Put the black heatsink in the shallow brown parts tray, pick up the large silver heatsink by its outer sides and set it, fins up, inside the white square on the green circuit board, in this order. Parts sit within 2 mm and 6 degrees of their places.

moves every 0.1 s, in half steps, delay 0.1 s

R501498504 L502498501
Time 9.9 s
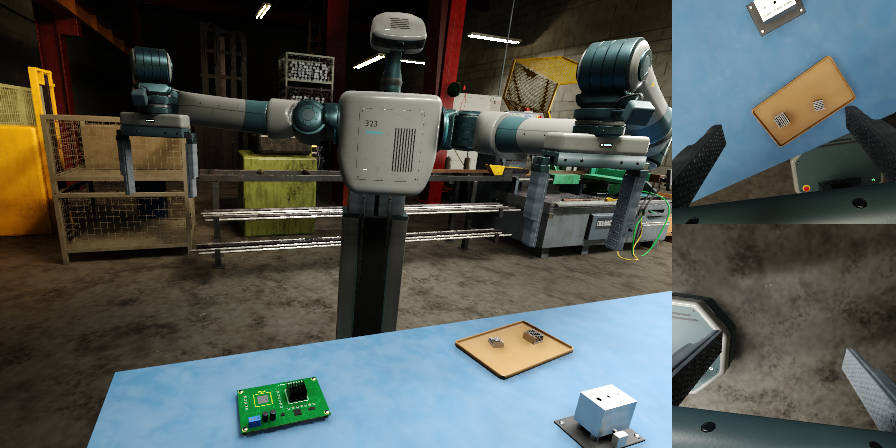C515 R403543453500600501400500501128e372492531 L596543390500600500400500500128e656501445

B500500496
B500500485
B500500471
L499498504 B500500457
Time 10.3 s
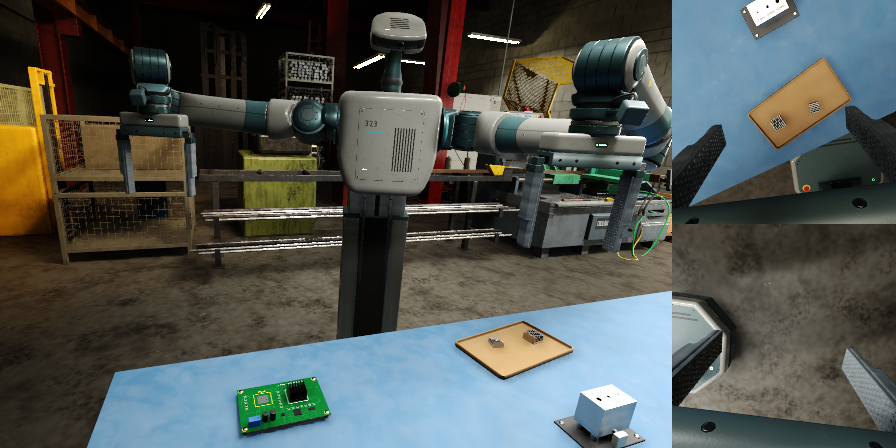C515 R399543459500600501400500505128e371493537 L590543387500600500400500504128e651501440

B500500444
B500500435
B500500429
B500500425
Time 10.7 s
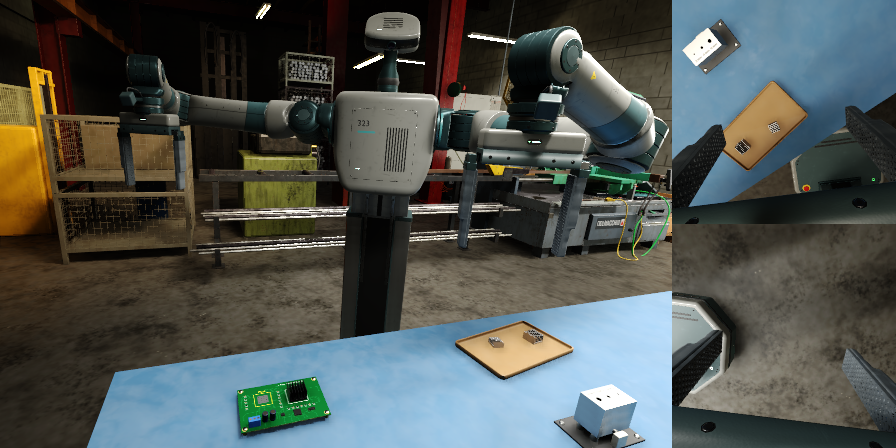C515 R384543486501600501403501523128e371493568 L558543381500600500403500522128e629501422

B500500425
B500500429
R504498505 B500500435
B500500445
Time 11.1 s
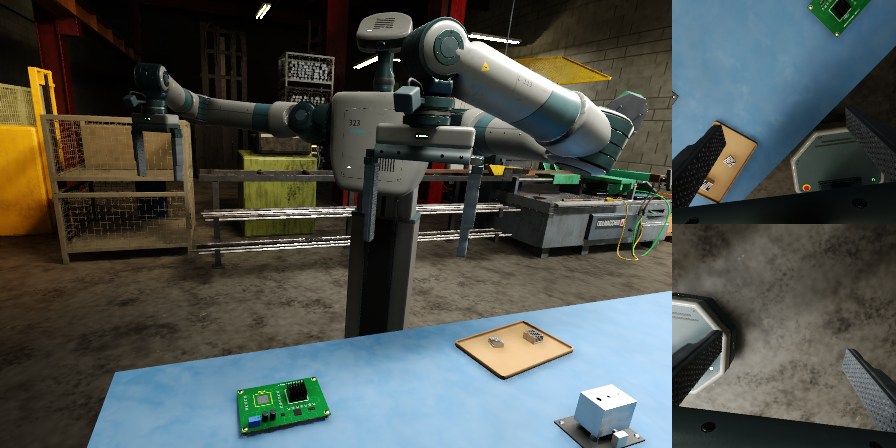C515 R373544520501600500410501543128e378493603 L522543381500600500409500542128e599501406

B500500457
B500500471
B500500486
hold
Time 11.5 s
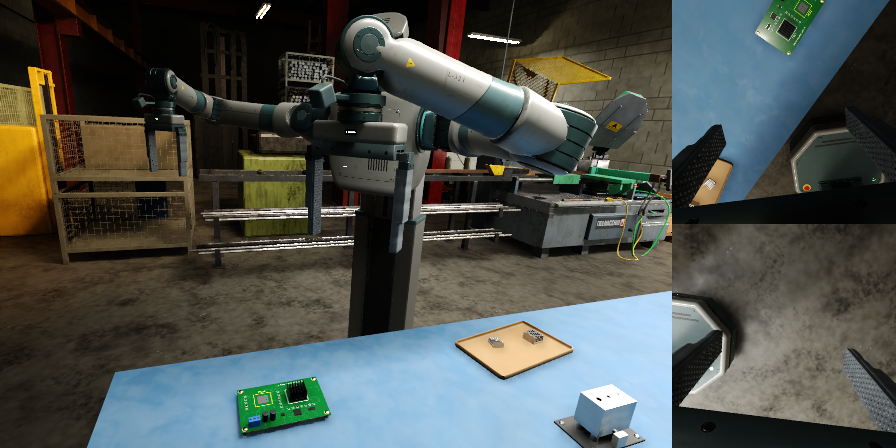C515 R370543535501600500414501551128e383493618 L506543384500600500414500550128e586501401

hold
L496512493500492500460e494494500
L489526482500482500460e491488498
L479544469500470500460e482482501
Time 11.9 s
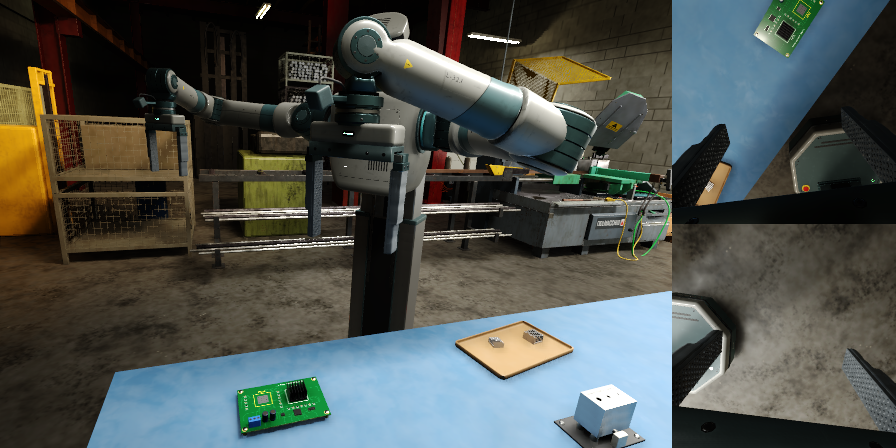C515 R371543535501600500414501551128e383493618 L506545382500600500412500547089e585500401

L473558456500460500460e473492501
L466572445500454500467e461506501
L464582440498450501500
L462590440499450502500
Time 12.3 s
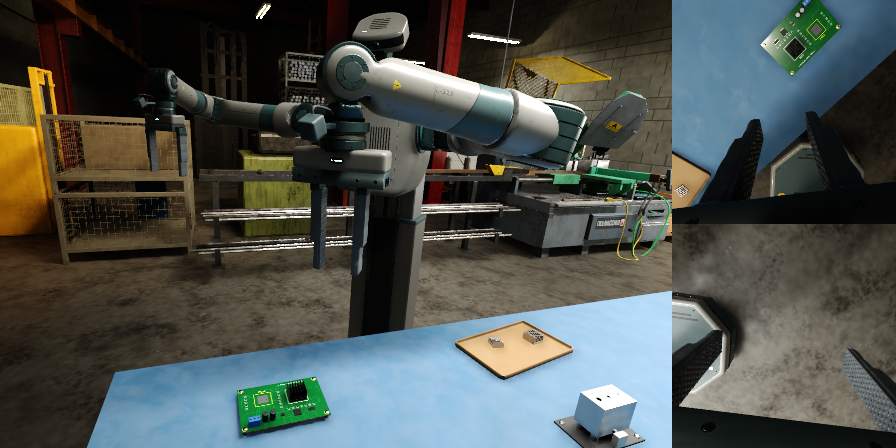C515 R371543535501600500414500551128e383493617 L500555374501600501403500525046e580500401

L465596441498450501500
L466600447499450502500
L470600452496450501500
L477594463496450501500
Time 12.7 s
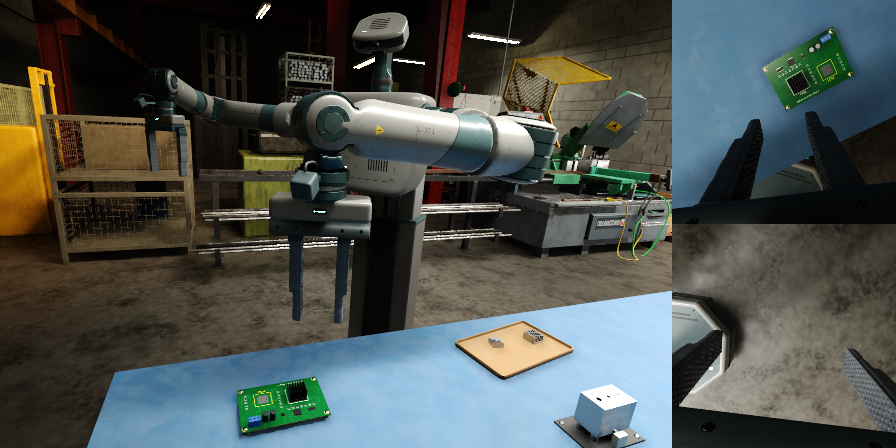C515 R371543535501600500414500551128e383493617 L494571365500600501400500497046e571508402

L484584473498450501500
L493566483498456501500
L498548492499466502500
L501528498498478501500
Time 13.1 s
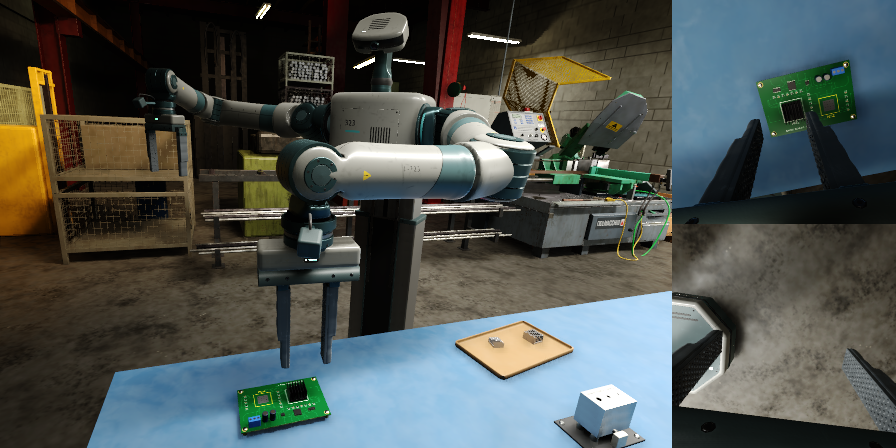C515 R371543535501600500414501551128e383493617 L492583362500600501404500473046e567514403

L502514499
hold
R503498503
hold
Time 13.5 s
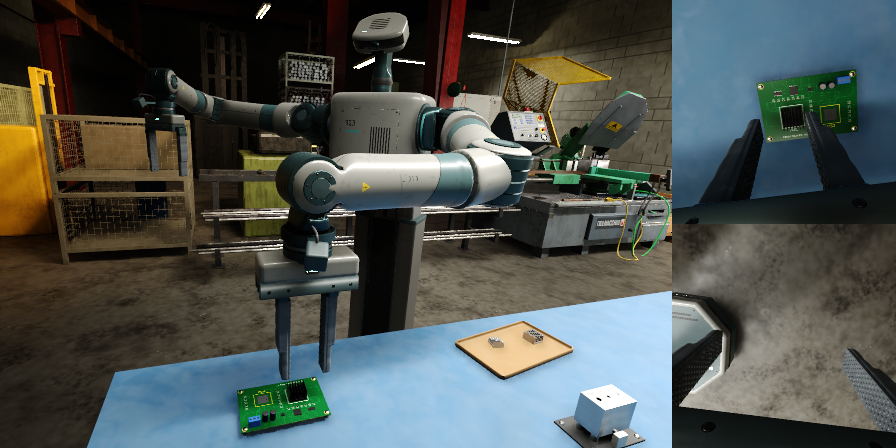C515 R371543535501600500414501551128e383493617 L492585362500600500405500468046e566515403

hold
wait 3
L505496503
hold
hold
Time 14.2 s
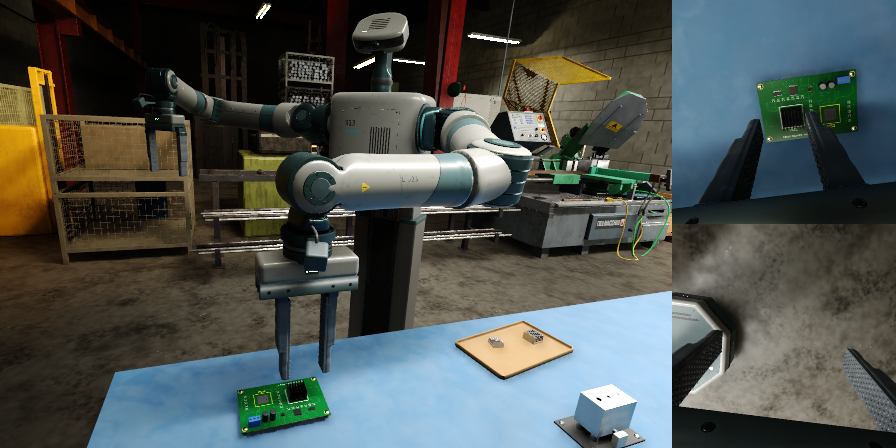C515 R371543535501600500414501551128e383494617 L492585362500600500405500468046e567515403

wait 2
L494510502
L487524504
L485540504501502502500
L488548503
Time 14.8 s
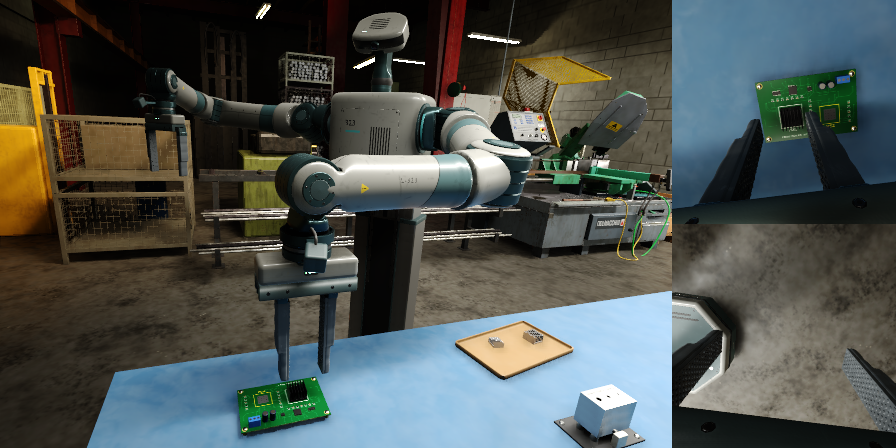C515 R371543535501600500414501551128e383494617 L491587362500600500405500468046e565517404

L497542503
L502532501
L502518501
hold
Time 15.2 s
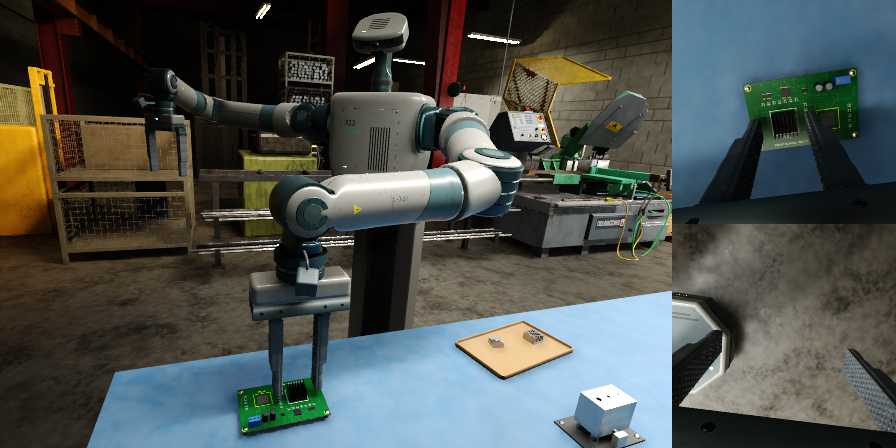C515 R371543535501600500414501551128e383494617 L489594362500600500405500469046e564521405

hold
hold
hold
L504498501500502500460
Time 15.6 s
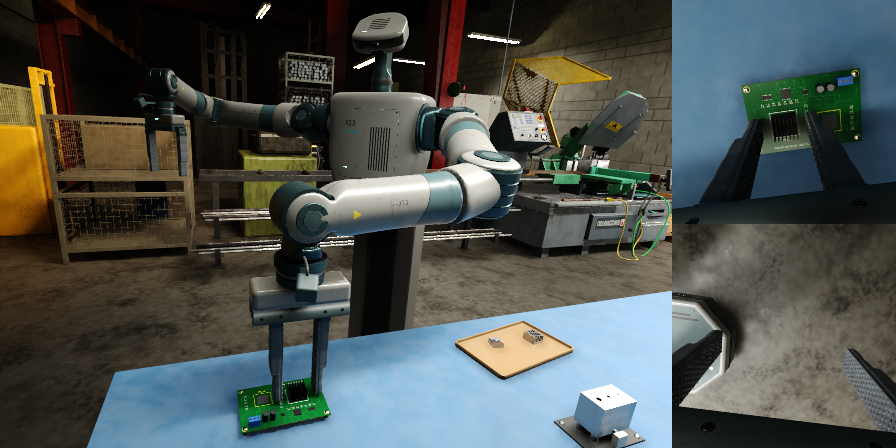C515 R371543535501600500414501551128e383494617 L489594362500600500405500469046e564521405

L504498501500502500460
L504498501500500500471
hold
L502488501
L502468501
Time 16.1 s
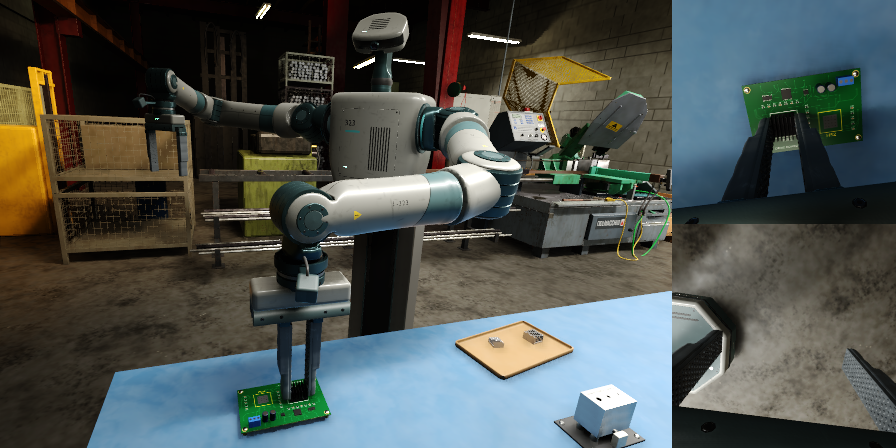C515 R371543535501600500414501551128e383494617 L490594362500600500405500469024e564521405

L509444504
L523422506
L548422515500498500500
L580436525500496500500
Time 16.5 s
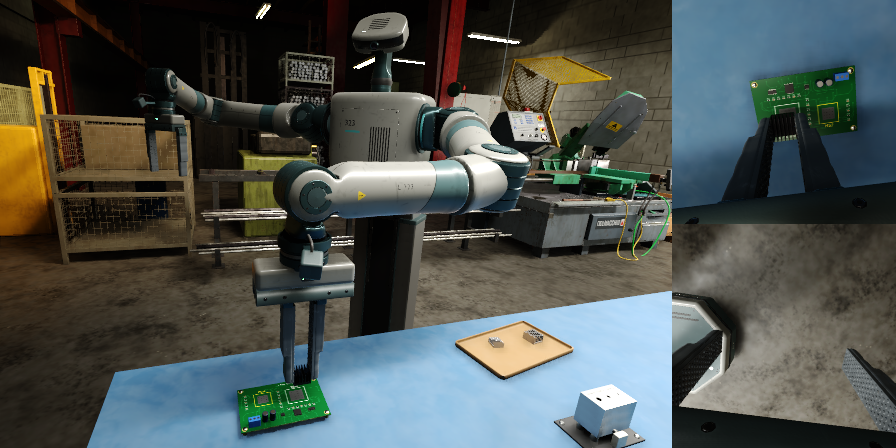C515 R371543535501600500414501551128e383494617 L492584363500600500405499469024e568516403

L609462533500494500500e616488490
L627482537502494499500e632496498
L632492541502494499500e637498505
L635498543504494499500
